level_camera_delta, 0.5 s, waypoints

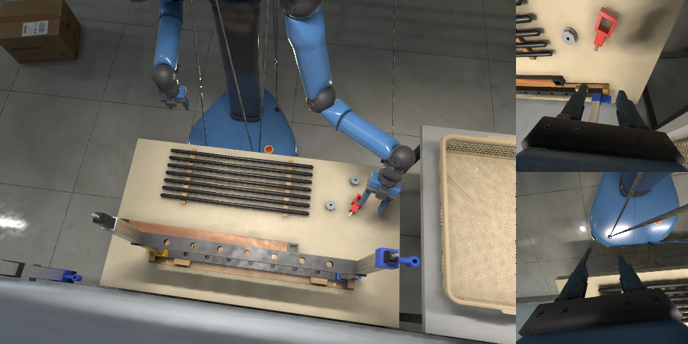R -331 1273 730, 1 100 7, 100 -1 -5, 54. L 364 1219 313, -20 89 -41, 92 2 -39, 54. Base. Camera 2010, -1 94 33, 100 2 0

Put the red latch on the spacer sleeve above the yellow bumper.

R500500500 L520621578467525515500 B500500500
